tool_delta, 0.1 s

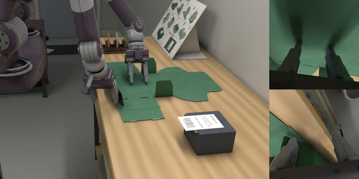R -90 537 1041, 16 93 35, -98 10 17, 70. L 31 551 1241, 10 87 -49, 98 0 19, 50. Base. Camera 571, 1 43 90, 100 -3 0

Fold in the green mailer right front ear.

R477479509501500482501 L503498505501500500501 B500500500
